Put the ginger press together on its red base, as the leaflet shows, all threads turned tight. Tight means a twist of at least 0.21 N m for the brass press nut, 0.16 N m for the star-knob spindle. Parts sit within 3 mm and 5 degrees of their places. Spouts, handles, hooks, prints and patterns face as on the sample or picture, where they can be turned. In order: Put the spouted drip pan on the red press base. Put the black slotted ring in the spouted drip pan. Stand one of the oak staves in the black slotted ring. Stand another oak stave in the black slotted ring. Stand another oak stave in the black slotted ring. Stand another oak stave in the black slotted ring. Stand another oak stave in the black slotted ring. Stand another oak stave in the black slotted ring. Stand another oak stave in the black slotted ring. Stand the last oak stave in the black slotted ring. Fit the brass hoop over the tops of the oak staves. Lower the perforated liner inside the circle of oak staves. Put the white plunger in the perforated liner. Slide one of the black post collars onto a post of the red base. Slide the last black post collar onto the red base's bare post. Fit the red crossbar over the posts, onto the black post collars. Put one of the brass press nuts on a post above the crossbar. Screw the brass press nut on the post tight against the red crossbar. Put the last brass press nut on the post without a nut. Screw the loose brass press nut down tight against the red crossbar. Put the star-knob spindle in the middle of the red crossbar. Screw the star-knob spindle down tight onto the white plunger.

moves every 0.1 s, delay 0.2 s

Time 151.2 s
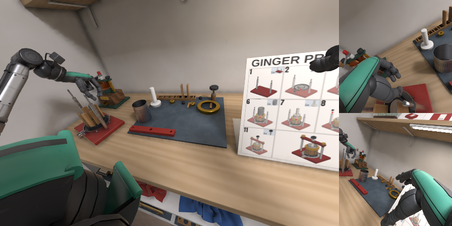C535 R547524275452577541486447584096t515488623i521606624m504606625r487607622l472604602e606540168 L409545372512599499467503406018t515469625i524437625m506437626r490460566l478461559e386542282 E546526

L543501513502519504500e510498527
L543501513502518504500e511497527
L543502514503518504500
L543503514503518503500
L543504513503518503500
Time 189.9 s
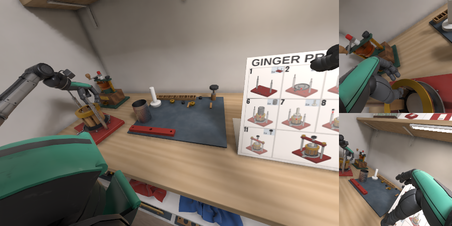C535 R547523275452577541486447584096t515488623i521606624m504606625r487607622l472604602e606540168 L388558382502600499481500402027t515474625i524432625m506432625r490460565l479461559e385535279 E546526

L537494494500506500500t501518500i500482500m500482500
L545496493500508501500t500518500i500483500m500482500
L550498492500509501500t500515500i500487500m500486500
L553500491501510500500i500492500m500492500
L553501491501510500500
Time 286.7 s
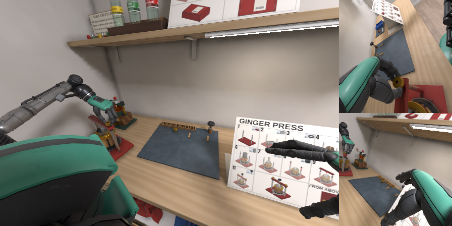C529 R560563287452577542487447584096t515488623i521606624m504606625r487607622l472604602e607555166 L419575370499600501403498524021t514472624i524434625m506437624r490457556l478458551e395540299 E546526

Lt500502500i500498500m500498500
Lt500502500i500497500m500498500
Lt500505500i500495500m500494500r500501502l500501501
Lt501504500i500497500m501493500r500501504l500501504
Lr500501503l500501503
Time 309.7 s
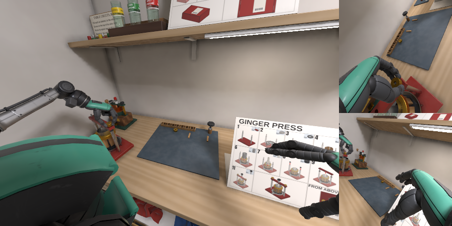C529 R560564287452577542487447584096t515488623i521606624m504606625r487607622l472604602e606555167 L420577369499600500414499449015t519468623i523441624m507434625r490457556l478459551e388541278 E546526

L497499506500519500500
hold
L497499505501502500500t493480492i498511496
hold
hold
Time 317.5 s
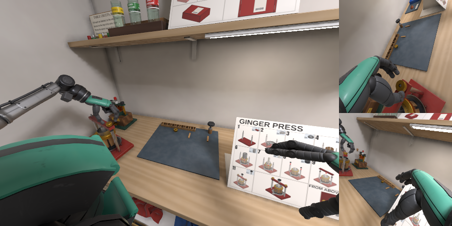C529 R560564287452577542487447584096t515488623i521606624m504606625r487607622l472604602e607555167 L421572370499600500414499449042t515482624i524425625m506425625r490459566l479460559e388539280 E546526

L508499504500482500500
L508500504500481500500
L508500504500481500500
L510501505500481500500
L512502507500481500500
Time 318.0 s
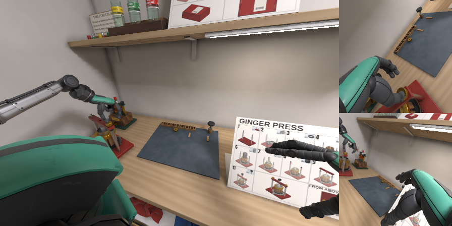C529 R560563287452577542487447584096t515488623i521606624m504606625r487607622l472604602e607555167 L425571373500600500436499423042t515482624i523425625m506425625r490460566l478461560e388535276 E546526

L517506510500482500500
L522511513500482500500
L527516516500481500500e505489520
L532519518501481500500e507492528
L535520519501481500500e509496534
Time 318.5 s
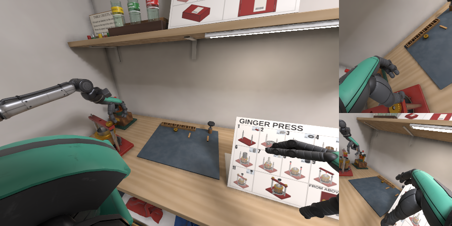C529 R560563287452577542487447584096t515488623i521606624m504606625r487607622l472604602e607555167 L434575378500600499465499406042t515482624i523425625m506425625r490460566l478461560e390528281 E546526

L535520520501481500500
L535521520500481500500
L535521519500481500500
L536521519501480500500
L536521519501480500500
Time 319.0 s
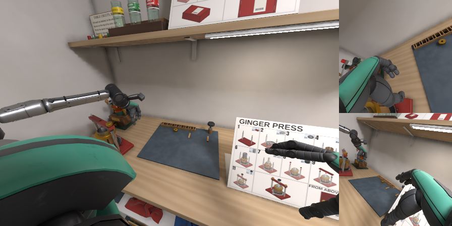C529 R560564287452577542487447584096t515488623i521606624m504606625r487607622l472604602e607555167 L452586388500600499498499400042t515482624i523425625m506425625r490460566l478461560e397529301 E546526

L535521519501481500500
L535520518500482500500
L535520518500482500500
L535521518501481500500
L535520518501481500500
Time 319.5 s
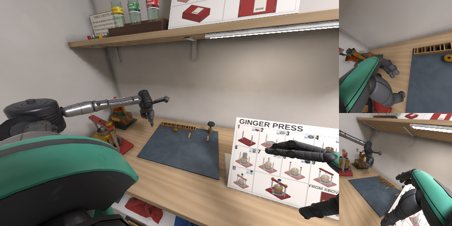C529 R560564287452577542487447584096t515488623i521606624m504606625r487607622l472604602e607555167 L471597398500600500532500405042t515482624i523425625m506425625r490460566l478461560e414540323 E546526

L535520518500482500500
L535520518500482500500
L535520517500482500500e555517518
L534519517501482501500
L532519516501483501500
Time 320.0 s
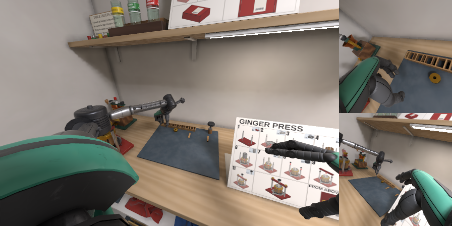C529 R560564287452577542487447584096t515488623i521606624m504606625r487607622l472604602e607555167 L489608408501600500562500422042t515482624i523425625m506425625r490460566l478461560e440552336 E546526

L527519513501486500500
L521517510501489500500
L513513506501493500500
L507509503500496500500
L502505501
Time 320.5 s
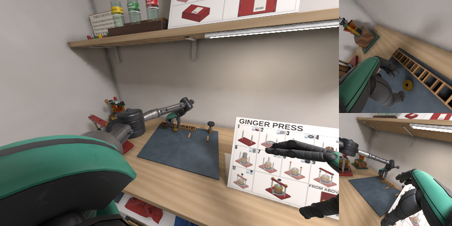C529 R560564287452577542487447584096t515488623i521606624m504606625r487607622l472604602e607555167 L504618415500600501580501441042t515482624i523425625m506425625r490460566l478461560e466558338 E546526

hold
hold
hold
L499503500
L499506500
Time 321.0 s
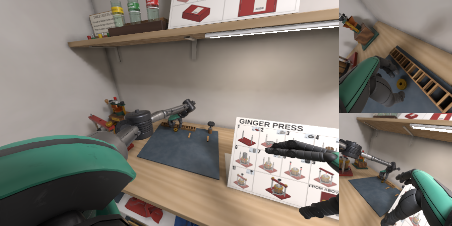C529 R560564287452577542487447584096t515488623i521606624m504606625r487607622l472604602e607555167 L505620416500600501582501442042t515482624i523425625m506425625r490460566l478461560e469558338 E546526

L500510500501500500500
L500511500
L500510500
L500507500
hold
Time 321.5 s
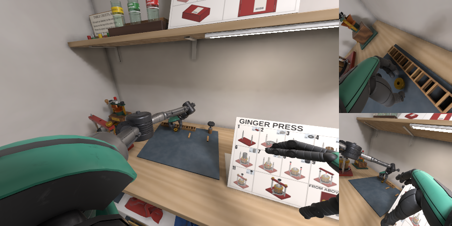C529 R560564287452577542487447584096t515488623i521606624m504606625r487607622l472604602e607555167 L504624416500600501582501442042t515482624i523425625m506425625r490460566l478461560e470560337 E546526

L499501500
Lt500498500i500502500m500503500
Lt500492500i500508500m500509500
Lt500498500i500502500m500502500
Lt500493499i500503500m500503499r500500499l501500499
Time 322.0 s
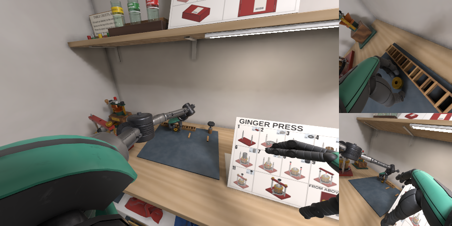C529 R560564287452577542487447584096t515488623i521606624m504606625r487607622l472604602e607555167 L504626416500600502582501442040t515481624i523426625m506426625r490460566l478461560e470560337 E546526

Lt500500501i500502500m500502500r500499500l501500500
Lt500497500i500504500m500505500r500499500
Lt500498500i500504500r500500501
Lt500495500i500504500m500503500
Lm500502500
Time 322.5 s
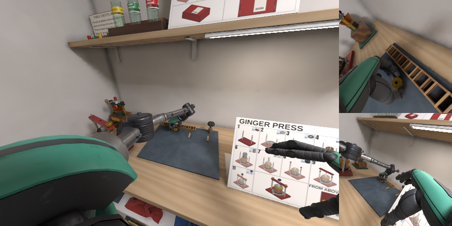C529 R560564287452577542487447584096t515488623i521606624m504606625r487607622l472604602e607555167 L504626416500600502582501442028t515476624i523432625m506433625r490459566l479461560e470560337 E546526

Lt500499500i500501500
Lt501490497i499505498m500506497r500500498l500499498
Lt502481494i499509497m500510496r500500497l500500497
L500499500t502480494i499509497
L500496500t502480493i499510497r500500497l501500497
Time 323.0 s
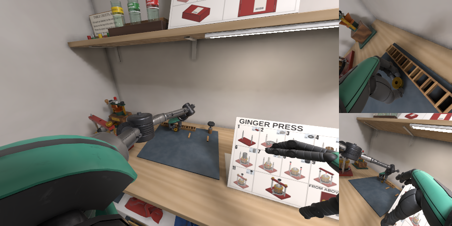C529 R560564287452577542487447584096t515488623i521606624m504606625r487607622l472604602e607555167 L504626416500600502582501442023t515473624i523435625m506435625r490460566l479461559e470560337 E546526

L499493499m499509496r500500497
L493488499t501480494i498511497m499511496r500500497l501499498
L485483498500499500500r500500497l500500498
L474479497500498500500
L465477495500498500500t501482494i499510497m500508497r500500497l500500498
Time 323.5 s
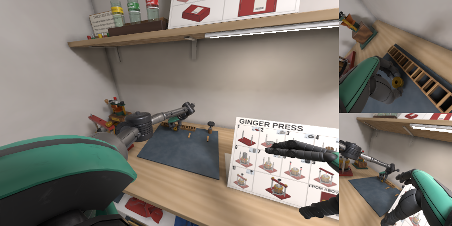C529 R560564287452577542487447584096t515488623i521606624m504606625r487607622l472604602e607555167 L502622415500600502582501442021t515471624i524435625m506436625r490460561l479460555e465559338 E546526

L456476494499497500500t501484496i499508498m500507498l500499498e454486499
L451476493499497500500t501486496m500506498r500499498e452484496
L449476493500497500500t501487497i499507499l500499499e453484493
L448477492500497500500t501488497i499507498m500506498r499499499l500499499
L448477493499497500500t501489497i499506498m500505498r499499499
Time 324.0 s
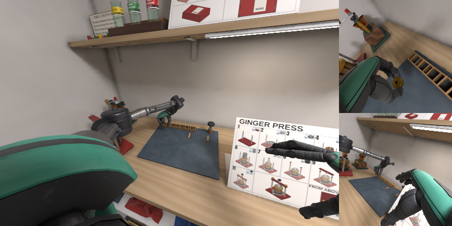C529 R560564287452577542487447584096t515488623i521606624m504606625r487607622l472604602e607555167 L481610412500600502584501446022t515472624i523435625m506436625r491460558l479460552e441552337 E546526

L448477493499497500500t500490497i499505498m500504498l500499499
L448477493500496500500t500491498r500499499
L448478492500496500500r500498499
L449478492499497500500t501486496i499507498m500506497
L449477492499497500500t501484495i499508498m500507497
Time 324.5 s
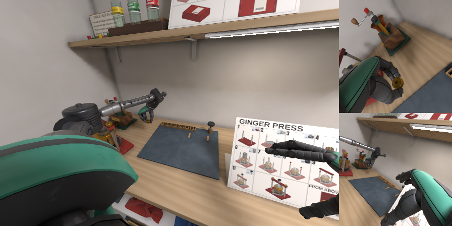C529 R560564287452577542487447584096t515488623i521606624m504606625r487607622l472604602e607555167 L454598409500600502588501452022t515473624i523435625m506436625r490458556l478458551e420544328 E546526

L448477492500497500500t502483495
L448478492500497500500t501483495i499509498m500508498
L448478493500497500500
L448478492499497500500e482489479
L449478492500497500500t501484496e484491480
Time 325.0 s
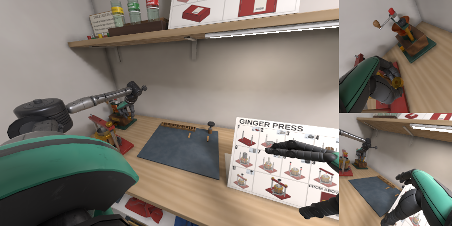C529 R560564287452577542487447584096t515488623i521606624m504606625r487607622l472604602e607555167 L426587404500600501590501456021t515472624i524435625m506436625r490457556l478458551e407535317 E546526

L449478492500496501500t501486496i499508497m500507497e486492480
L448478492500496501500t501487497i499507498m500506497e488494482
L449478492500497500500t501489497i499506498m500505498
L451481493500497500500
L455484493500497500500
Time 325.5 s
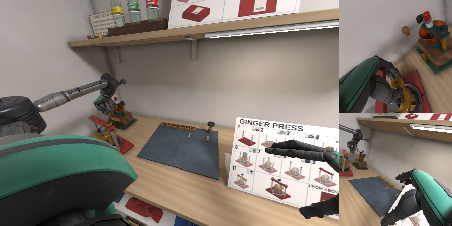C529 R560564287452577542487447584096t515488623i521606624m504606625r487607622l472604602e607555167 L399575400499600501593501462022t515472624i524435625m506436625r490457556l478458551e400531307 E546526

L465490494
L475494496500499501500
L485499498500499501500
L493502499
L498503500t502487497m500506498
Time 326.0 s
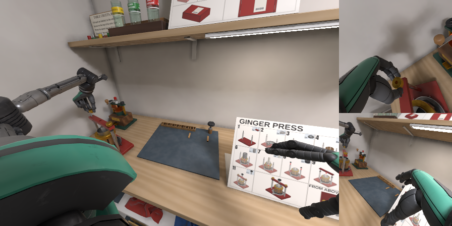C529 R560564287452577542487447584096t515488623i521606624m504606625r487607622l472604602e607555167 L380569398499600500594501466022t515472624i524435625m506436625r490457556l478458551e398529303 E546526

hold
hold
hold
Lt501488497
hold
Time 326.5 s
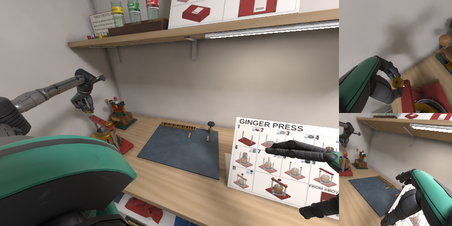C529 R560564287452577542487447584096t515488623i521606624m504606625r487607622l472604602e607555167 L379570398499600500594501466022t516472624i524435625m506436625r490457556l478458551e398529303 E546526

L501499500t500489497m500505498
hold
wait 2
L500501499
L500502499
L499503499499500501500
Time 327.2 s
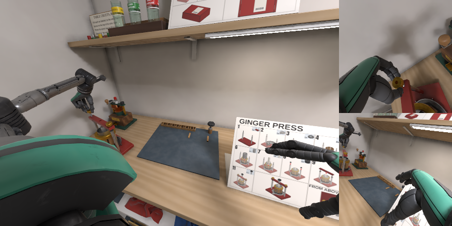C529 R560564287452577542487447584096t515488623i521606624m504606625r487607622l472604602e607555167 L379570398499600500594501466022t515472624i524435625m506436625r490457556l478458551e398529303 E546526

L499505499
L500506500
L500505500
L500504500
L500504500
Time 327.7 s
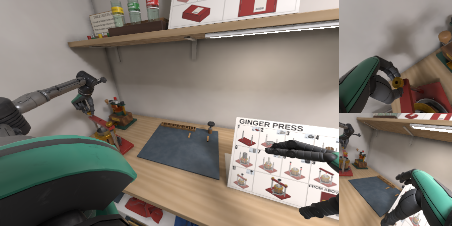C529 R560564287452577542487447584096t515488623i521606624m504606625r487607622l472604602e607555167 L379573397498600499594502466022t515472624i524435625m506436625r490457556l478458551e398529303 E546526

L500503500
hold
hold
hold
L500500500500511501500
L500501500500524501500
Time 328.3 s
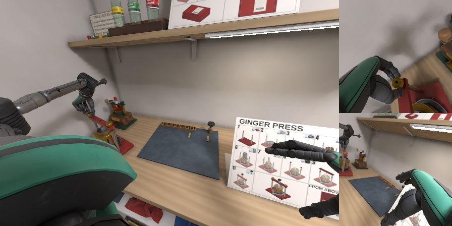C529 R560564287452577542487447584096t515488623i521606624m504606625r487607622l472604602e607555167 L379575397498600499594502466022t515472624i524435625m506436625r490457556l478458551e398530303 E546526

L500500500500537500500
L500500500499546499500t501487497m500506498
L500501500500550500500t501486496i499507498
L501501500500550500500
L501500500500549500500
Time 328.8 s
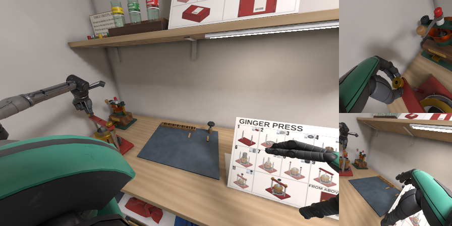C529 R560564287452577542487447584096t515488623i521606624m504606625r487607622l472604602e607555167 L379575398497600499560501420022t515472624i524435625m506436625r490457556l478458551e392529291 E546526

L500500501500549499500
L500501501501550499500
L500501500501550500500
L501500500500543500500
L501500501500533501500t501489497i499506499m500505498
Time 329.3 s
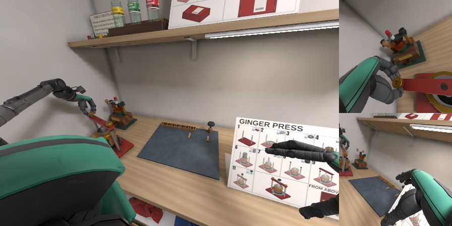C529 R560564287452577542487447584096t515488623i521606624m504606625r487607622l472604602e607555167 L378575398498600502475501403022t516472624i524435625m506437625r490457556l478458551e394539297 E546526

L501500500500518501500t500496499i500502499m500502499
L501500500500505500500t500499500i500499500m500499500
L500500499499490500500t500501500i500498500m500498500
L500500499498477499500t500501500i500497500m500497500
L500500499498464499500t500501500i500497500m500497500
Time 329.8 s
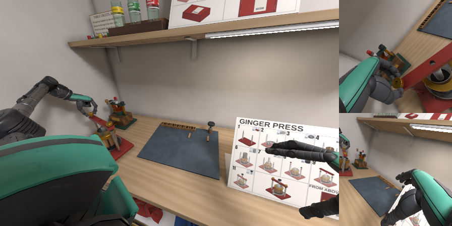C529 R560564287452577542487447584096t515488623i521606624m504606625r487607622l472604602e607555167 L378575398498600502442501419024t515474624i524435625m506436625r490457556l478458551e398539304 E546526

L500499499499454500500t501503500i500495500m500495500r500500501l500500501e484493465
L500499499500451500500t500504500m500494500r500503503l500502504
L501499499501451500500t500503500r500502506l500501503
L501500500500450500500r500500504l501502505
L501499501500449500500r500500503l501500503
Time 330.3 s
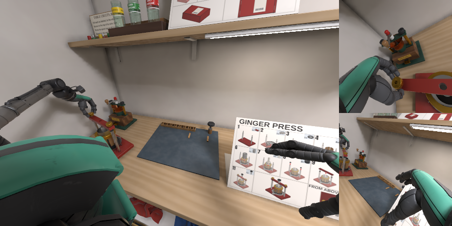C529 R560564287452577542487447584096t515488623i521606624m504606625r487607622l472604602e607555167 L379575397499600500510500401034t515478624i524429625m506429625r490459558l478459553e391534290 E546526

L501500502501448500500r500500502l500500503
L501500501501446500500r500500502l500500502e513496530
L501500501500445500500t500495500i500504500m500505500r500501504l500501503
L500499501500445500500
L500500501499451500500
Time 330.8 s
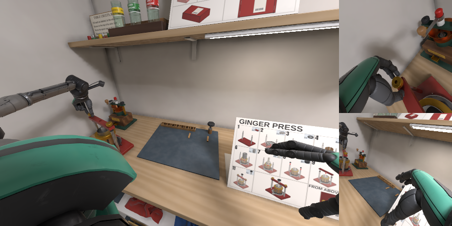C529 R560564287452577542487447584096t515488623i521606624m504606625r487607622l472604602e607555167 L379575397499600501586501449036t515479624i524429625m506428625r490459563l478460558e397528301 E546526

L501501500499460499500t500496500i500504500m500504500
hold
L501501499499505500500t500491498m500505498r500500499l501500499
L500499499500529500500t501481494i499508498m500509496r500500497l501500497
L500499498500544500500t502474490i498512496m500513494
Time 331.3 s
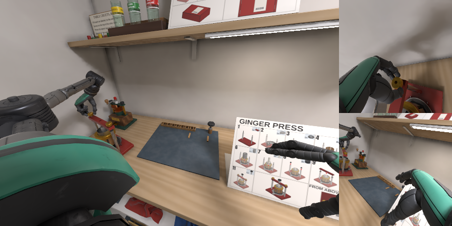C529 R560564287452577542487447584096t515488623i521606624m504606625r487607622l472604602e607555166 L378575398498600501599501510025t515473624i524434625m506433626r490460566l478461559e404532313 E546526

L500499498500551499500t502476491i498511496m500512495r500500497
L499499499500554499500i498512496m500513495r500500497l501499497e479497459
L499499499500554499500t501478492
L500499500500553500500m500513496r500500497
L500499500500552500500t500480493i498511497m500511496r500500497l500500498
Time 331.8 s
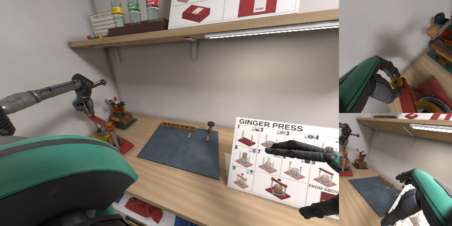C529 R560564287452577542487447584096t515488623i521606624m504606625r487607622l472604602e607555167 L379575397499600500574501433021t517470624i524434625m506434625r490460562l479460555e393528293 E546526

L499499500501551499500t499482494i498510497l500500498
L499500500501550499500t499484495i499509498m500510497r500499497l500500498
L499499500501550500500t499485496i499508498m500509497l500499498
L499499500500549500500t499489497i499506499m500506498r500499499l500499499
L500500501500542500500t500497499i499502499m500502499r500501501l500500501
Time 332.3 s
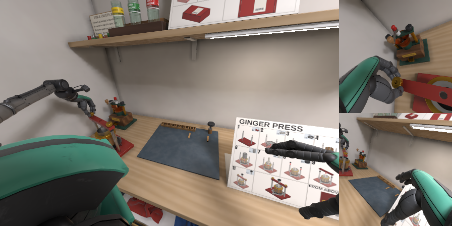C529 R560564287452577542487447584096t515488623i521606624m504606625r487607622l472604602e607555167 L379575397499600500491500400021t517470624i524435625m506434625r490460558l479460552e392537294 E546526

L500499501500529500500t500500499i499499500m500499500
L500499500500504500500t500501500i500498500m500498500
L500500499500480500500i500498500m500497500
L500500498500463501500t500501500i500497500m500497500
L500500499500453500500t500504500i500495500m500496500r500500502l500500501
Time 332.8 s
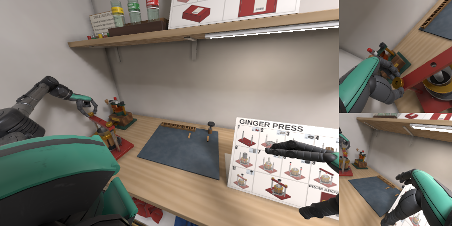C529 R560564287452577542487447584096t515488623i521606624m504606625r487607622l472604602e607555166 L378575397499600500451499413026t517474624i524433625m506433625r491460558l479460553e396538300 E546526

L501499500500450500500t499505500i500496500r500500503l500500502e491482474
L502500500500450500500i500498500r500500503
L502500501501450500500t499502500m500499500l501502503
L501500501501449500500r500500502l501502503
L501499501500448500500t499500500r500500502
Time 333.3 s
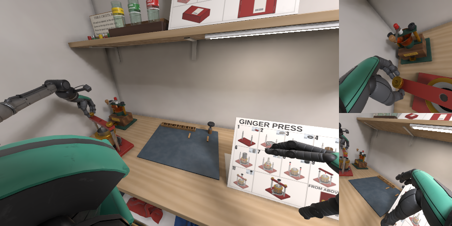C529 R560564287452577542487447584096t515488623i521606624m504606625r487607622l472604602e607555167 L379575397499600500531500405035t516478624i524428625m506429625r491460561l478460555e392529290 E546526

L500499501500446500500t499499500m500501500r499499504l500499503
L500500501500445500500t499496500i500504500m500505500
L500501501500445500500e523516545
L501501501500452499500t500496500i500504500m500505500r500500501l500500501
L501501500500462499500t500496500i500504500m500504500
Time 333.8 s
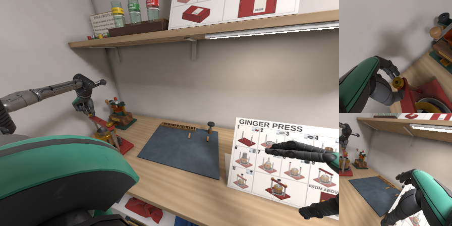C529 R560564287452577542487447584096t515488623i521606624m504606625r487607622l472604602e607555167 L379575398499600501596502471031t515476624i524430625m506431625r490460565l479461559e400528306 E546526

L501501499499477500500i500504500m501500500
L501501498499490500500t500499500i500499500m500501499
Lt501489497i499504499m500507497r500500498l500500498
Lt502482495i498508498m499512496r500500497l501500497
Lt502482494i499509497
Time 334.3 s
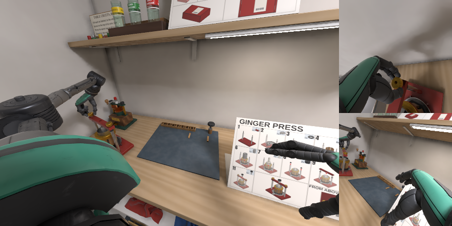C529 R560564287452577542487447584096t515488623i521606624m504606625r487607622l472604602e607555167 L378575398498600501598502518025t515473624i524433625m506433625r490460566l479461560e407533316 E546526

L500499500500509500500t501482494i499510497m500511496r500500497l501499497
L501499500500521500500t501483495r500500497
L500499499500535500500l500500498
L500499499500546499500i498508498r500500497l500500498
L500499499500552499500
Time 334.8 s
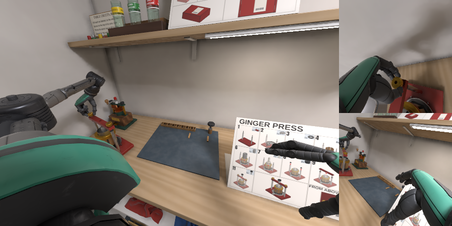C529 R560564287452577542487447584096t515488623i521606624m504606625r487607622l472604602e607555167 L379575398498600501600502497021t516471624i524436625m506434625r490460561l479460555e401529309 E546526

L500499499500554499500t500482494r500499497l500499498
L500499499500553500500
L500500499500552500500
L500500499500551500500t499484495m499510497r500499498l500499498e492520486
L500499500501550499500
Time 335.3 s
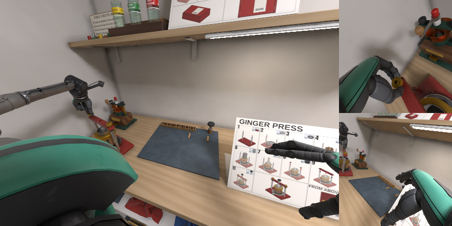C529 R560564287452577542487447584096t515488623i521606624m504606625r487607622l472604602e607555167 L379575397499600500557500418021t517471624i523435625m506434625r490459558l478459553e393526291 E546526

L500499500501550499500
L499499500500550500500t498485496i499508498r500498499
L499500500500547500500t499490498i500505499m500506498r500499500
L500499500500540500500t500498500i500501500m500501500r500500501
L500499500500527500500t500500499i500499500m500499500r500501500
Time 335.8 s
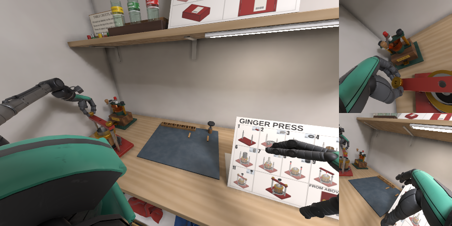C529 R560563287452577542487447584096t515488623i521606624m504606625r487607622l472604602e607555167 L378575397499600500471499404021t517471624i523435625m505435625r490458556l478459551e394537298 E546526

L500500500500502500500t500501500i499498500m500498500r500501500
L500500500500478500500t499501500i500497500m500497500
L499500499500462500500t499501500i500497500m500497500
L500500499500454500500t499504500i500495500m500495500r500501502l500501501
L501500499500452500500t499504500m501496500r499499504l500501503
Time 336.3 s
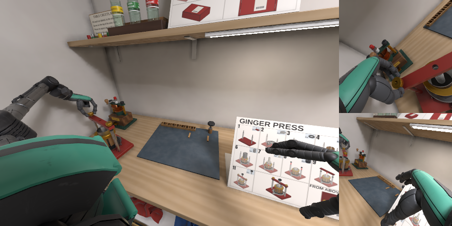C529 R560563287452577542487447584096t515488623i521606624m504606625r487607622l472604602e607555167 L378575397499600500463499407027t517474624i523433625m505432625r490459556l478459551e394537296 E546526

L502499500500451500500i500497500r500501505l501503504
L502499501501450500500t499502500l501501505e503476499
L501500501501449500500r500500502
L500500501500447500500r500500502l500500503
L500500501500446500500t499499500m500502500r500500504l500500503
